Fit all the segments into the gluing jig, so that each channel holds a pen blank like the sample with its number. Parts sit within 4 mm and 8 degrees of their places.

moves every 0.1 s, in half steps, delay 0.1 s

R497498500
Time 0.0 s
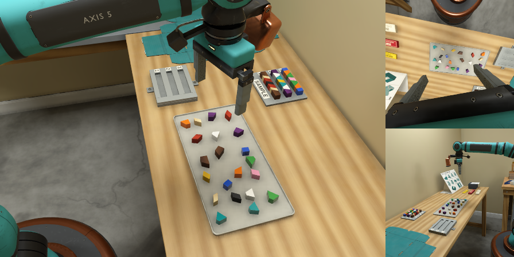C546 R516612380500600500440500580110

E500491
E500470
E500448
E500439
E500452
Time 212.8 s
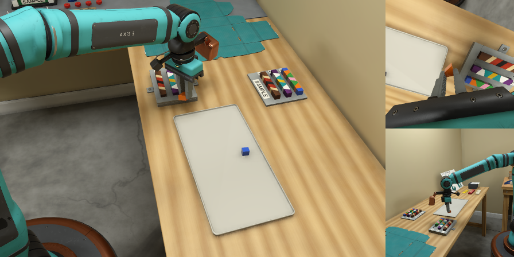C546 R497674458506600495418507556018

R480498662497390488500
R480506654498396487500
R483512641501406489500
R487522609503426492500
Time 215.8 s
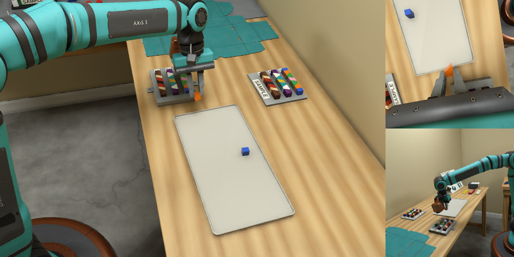C546 R507673447509596473403503476018

R511526455
R505514479
hold
hold
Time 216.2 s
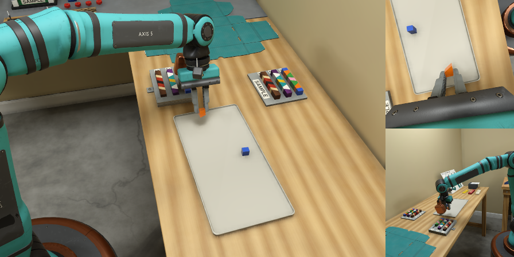C546 R509678437508594466403500476018

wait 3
R498498500
hold
hold
R498510500
R498520500
R500528500
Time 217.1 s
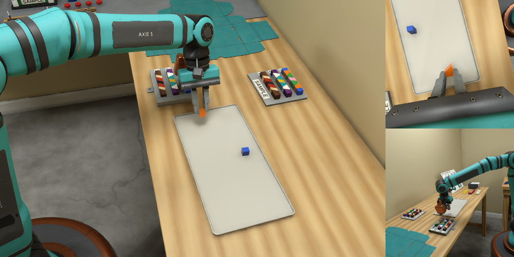C546 R509679437509594466403500476018

R500524500
R498514498
R498506498
hold
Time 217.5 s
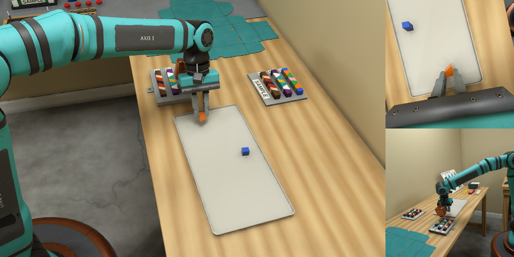C546 R509683437509594466403500476018

hold
hold
R498502498
R498506498
R498512498
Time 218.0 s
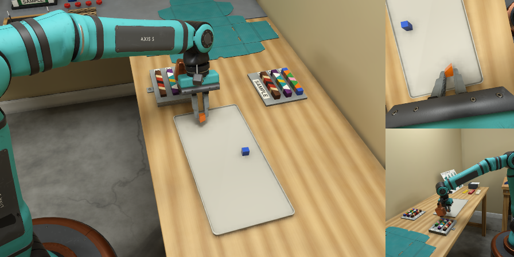C546 R509683437509594466403500476018

R500512500
R500508500
hold
hold
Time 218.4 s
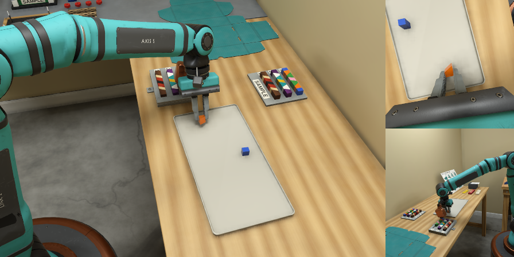C546 R509685437509594466403500476018

R498498498
hold
hold
R498498498500500500511
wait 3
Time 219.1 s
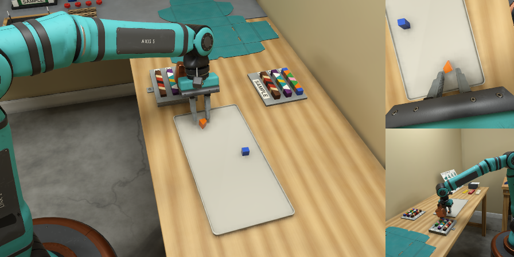C546 R509685437509594466403500476029

hold
hold
R500474500
R500452500502500500500
R500446500512500504500
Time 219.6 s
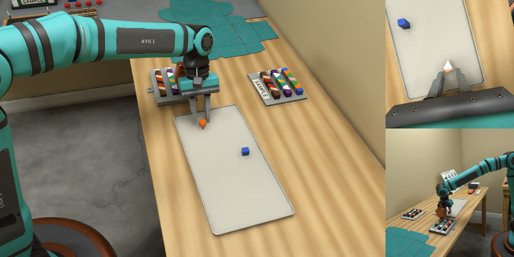C546 R509684437508594466403500476029

R498458498523500505500
R499470496539500510500
R499474496551502512540
R499478496549500512540
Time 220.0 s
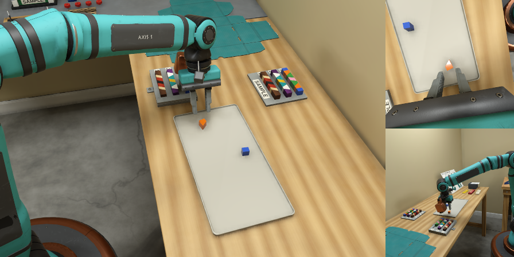C546 R509677437505598479403500476029

R499484496537500509540
R500492498522500505523
hold
hold
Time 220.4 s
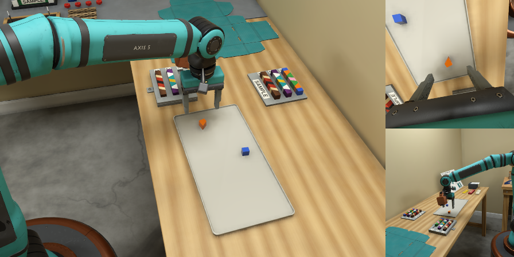C546 R509675437500600499403500477080

hold
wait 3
R499512496500482500460
R499526494500464500460
R500536492500454500460
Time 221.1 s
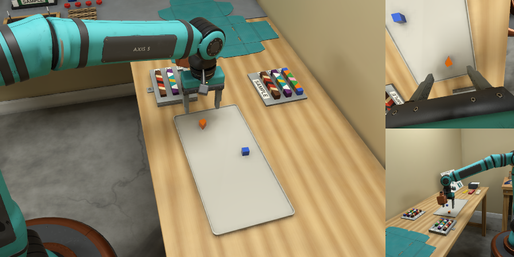C546 R509676437500600500404500473065

R499534491500458500474
R499522493500472500500
hold
hold
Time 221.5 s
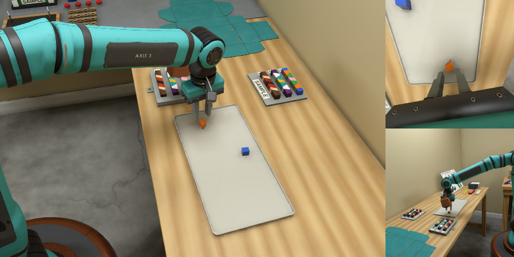C546 R510681436500600500412500452028

hold
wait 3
R498508499
R498518499
R499528497
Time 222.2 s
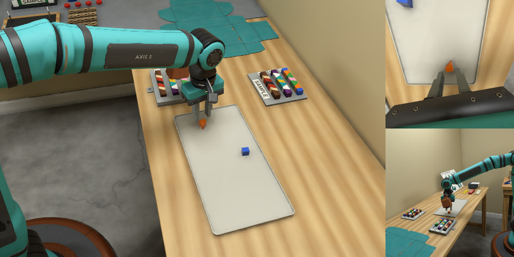C546 R510682436500600500412500452028

R499528497
R498520499
R498510499
hold
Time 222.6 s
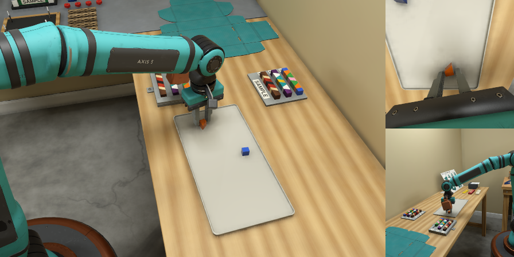C546 R510687436500600500412500452028

hold
R498498499500500500485
hold
hold
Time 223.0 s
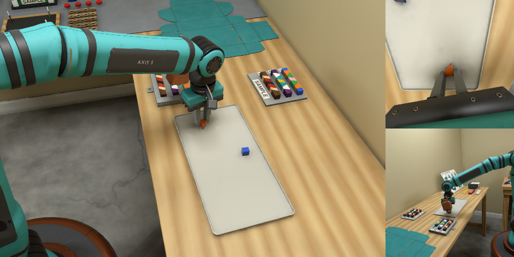C546 R510687435500600500412500452018

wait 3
R498468499
R498442504
R493428521501502498500
R485438549502506496500
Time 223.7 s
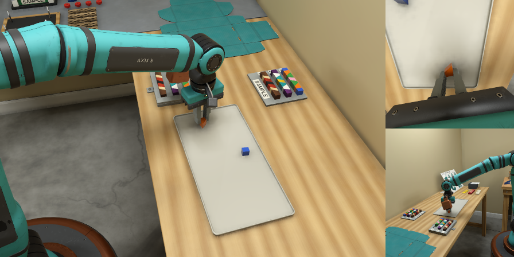C546 R510682436500600500412500452018

R472458588504512493500
R462470621505516491500
R455480643506518488500
R455486654506520487500
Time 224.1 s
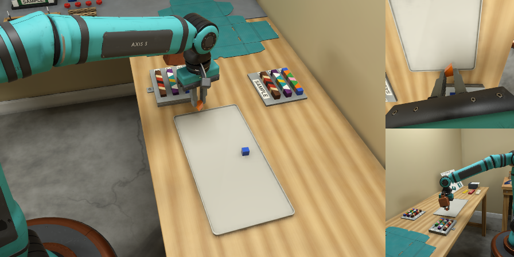C546 R505675450504600501409504458018

R453494659506520487500
R454500658507520488500
R454506649507520488500
R457514635506518487500
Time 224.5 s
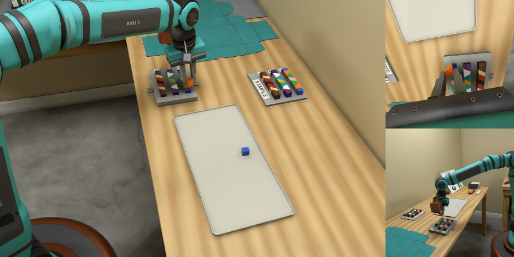C546 R498674476511599503406511468018

R467522605505514491500
R477528574504510493500
R487524540
hold
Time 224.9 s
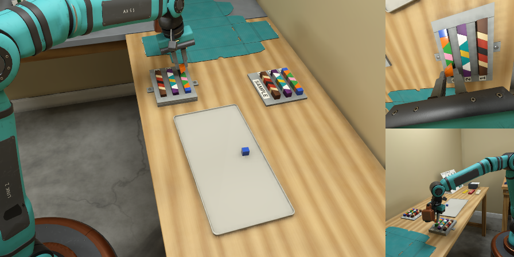C546 R493678493517599504404517476018

R497502503
hold
hold
hold
hold
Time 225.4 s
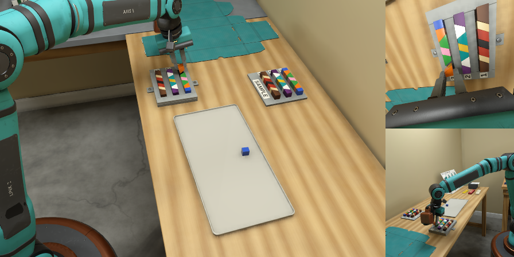C546 R492679494517598504404518477018

R500470498
R501446494
R506434475496500501500
R514446450491500502500
R525468411483502504500
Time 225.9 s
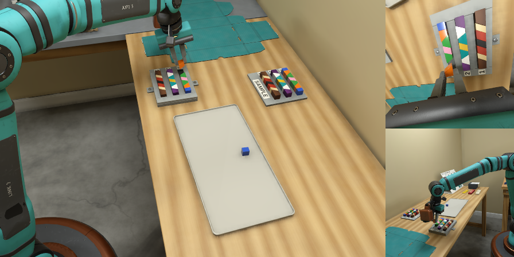C546 R493672493517598503404517477018

R535484381478502505500
R542496358474504506500
R543504348472502508500
R545510344470502508500
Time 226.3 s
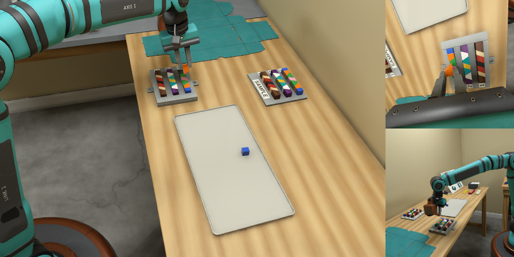C546 R498670474514599492404512476018

R545516344468502508500
R542520353470502506500
R538524367473502505500
R529530395479502504500
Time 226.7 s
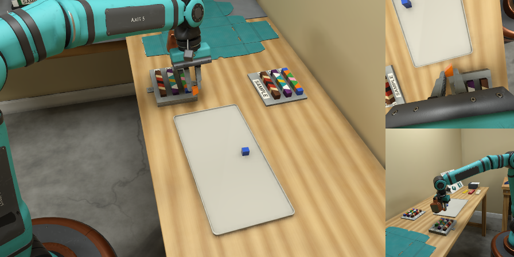C546 R505672453510597477403504476018

R521534424483502503500
R513528456
hold
hold
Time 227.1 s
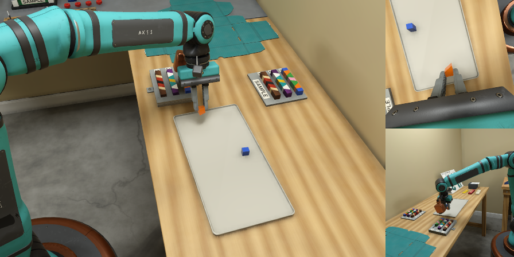C546 R509677438508594468403500477018

hold
hold
R498508500
R498520500
R498526498
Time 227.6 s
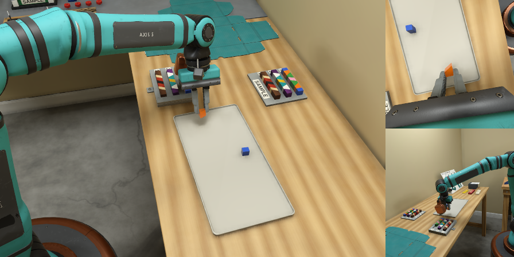C546 R509679438508594467403500477018

R498524498
R498514498
hold
hold
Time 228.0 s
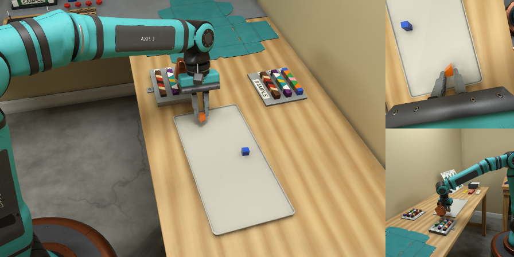C546 R509683437508594467403500477018

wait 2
R500502498
R500508498
R498512498
R498512500
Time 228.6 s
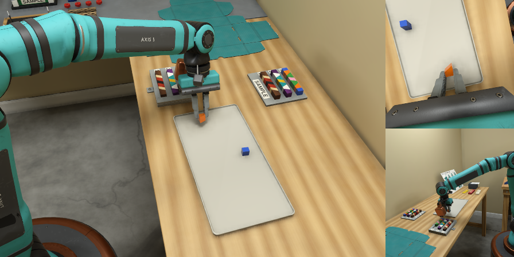C546 R509684437508594467403500477018

R498508500
hold
hold
hold
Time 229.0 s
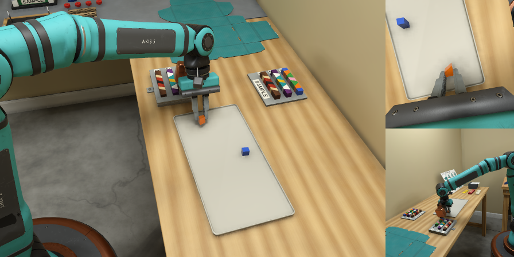C546 R509685438508594467403500477018

R498498498500500500511
hold
hold
hold
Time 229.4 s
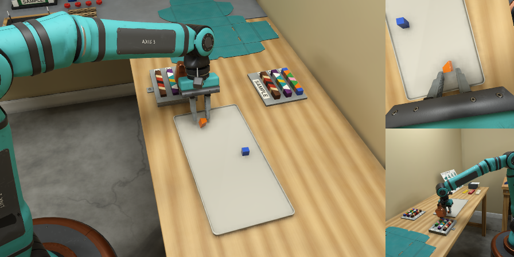C546 R509685438508594467403500477029

hold
hold
R500472500
R500452500502500500500
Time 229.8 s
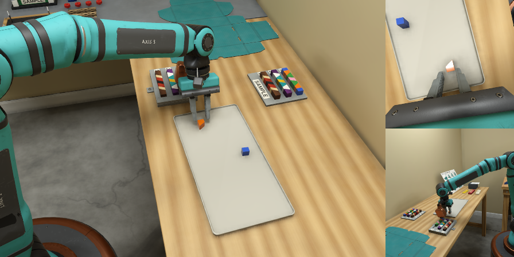C546 R509685438508594467403500477029

R500446498512500502500
R499458496523500505500
R499470494539500508500
R499474496549500512540
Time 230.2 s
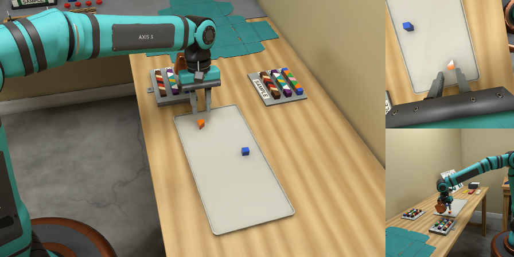C546 R509678437505597477403500476029

R499478496545500510540
R498484498535500509540
R500492500522500505526
hold
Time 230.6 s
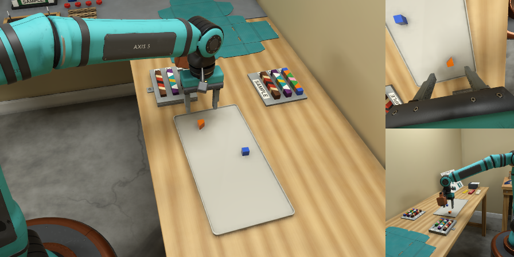C546 R509675437500600497403500476079

hold
hold
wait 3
R497512495500498500460
R496526491500494500460
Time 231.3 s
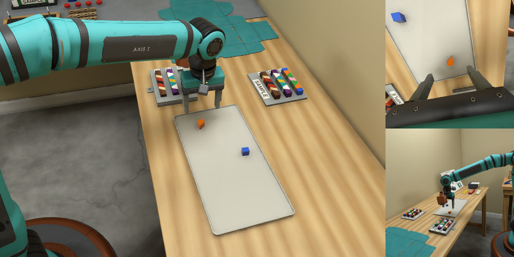C546 R509675437500600500403500476080

R495536488500492500460
R494534490500492500471
R496522493500494500500
hold
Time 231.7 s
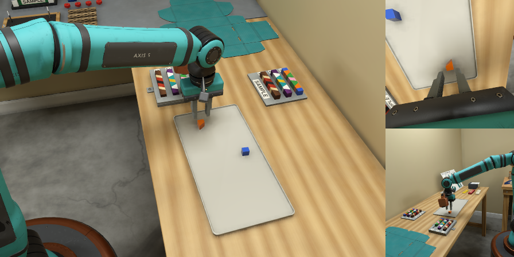C546 R509681436500600500404500472028

hold
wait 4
R498508499
R496518499
R496528499
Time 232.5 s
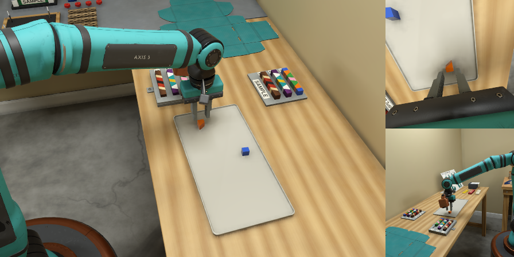C546 R509682435500600500404500472028

R498526499
R500518500
R500510500
hold
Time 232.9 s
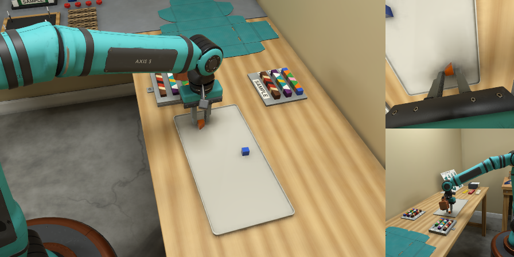C546 R509686436500600500404500472028

hold
R498498499500500500485
hold
hold
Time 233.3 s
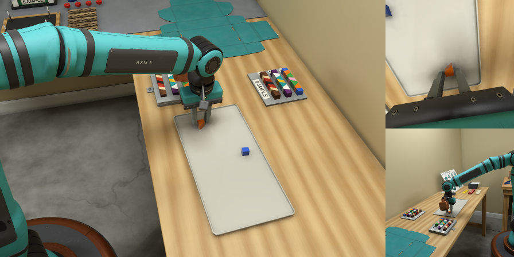C546 R509687436500600500404500472018

hold
R499498498
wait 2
R498468499
R497442503
R491428522501500498500
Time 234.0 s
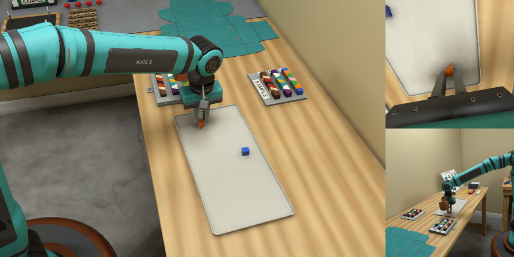C546 R509685435500600500404500472018

R486438548501502496500
R476458589502502492500
R466470621503504490500
R458480644503504488500
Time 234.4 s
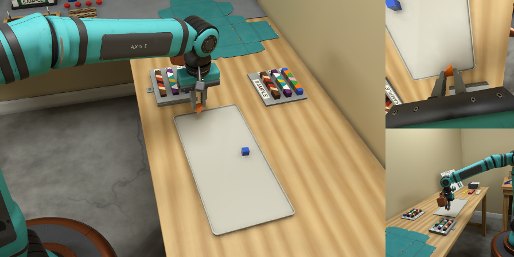C546 R506676444502600501404502473018

R454486653504504487500
R455494658506504487500
R456500658506504487500
R457506650505502487500
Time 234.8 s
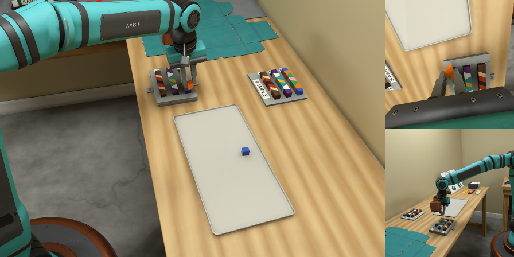C546 R500674469510600502404510475018

R462514635505502489500
R470522606504502491500
R479528575504502493500
R488524540
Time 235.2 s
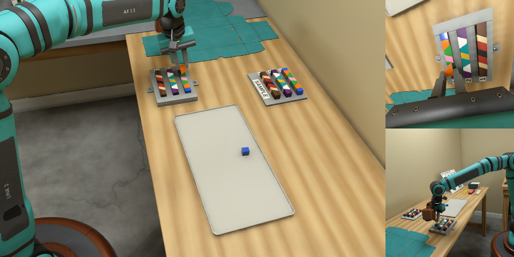C546 R493677492516599503404516477018

R494512517
hold
hold
hold
hold
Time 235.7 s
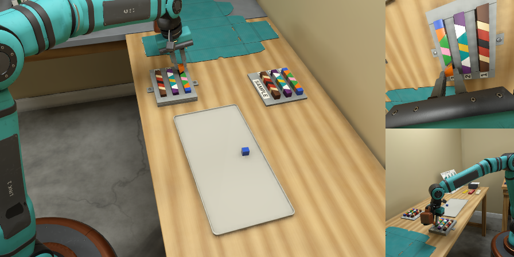C546 R492679494517598504404518477018

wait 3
R501498496
hold
hold
R499468498
R499442494
R506432475496500501500
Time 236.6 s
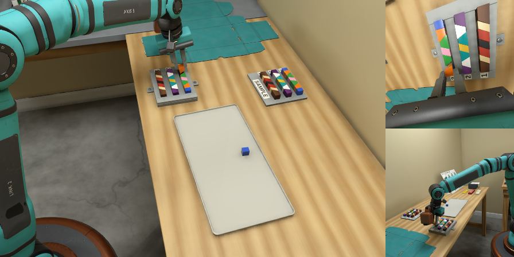C546 R493678494517598504404518477018

R514446450491500502500
R525468411483502504500
R535484381478502505500
R542496358472502506500
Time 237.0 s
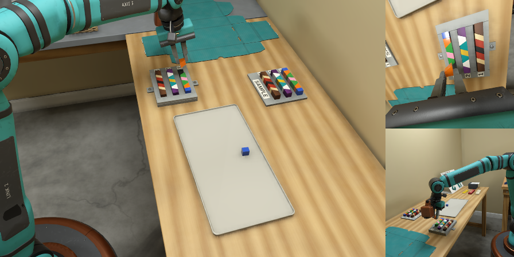C546 R495670486516599499404515476018

R545504348470502507500
R545510344470504508500
R546516344470504506500
R542522351470504506500
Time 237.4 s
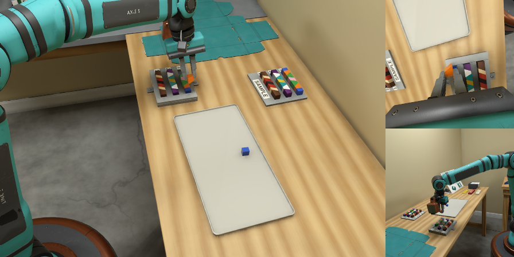C546 R501670465512598485403508476018

R537526367473502505500
R528530395477502504500
R520534424483500503500
R511526455
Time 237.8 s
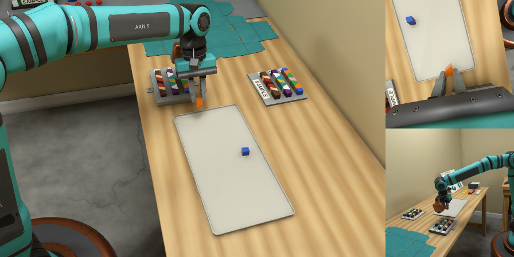C546 R508675441508595469403501477018

hold
hold
hold
hold
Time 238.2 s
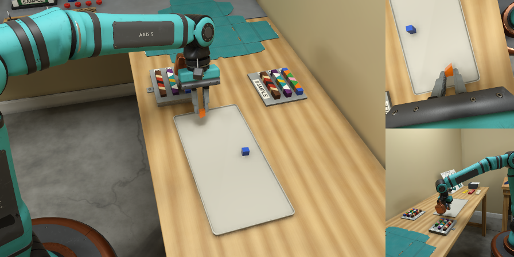C546 R509678437508594466403500476018

hold
hold
R500498500
hold
R498498500
R498498500
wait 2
R498508500
R498520498
R498526498
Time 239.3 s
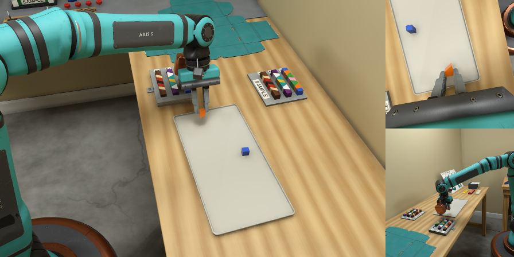C546 R509679438508594466403500477018

R500524498
hold
R498506498
hold
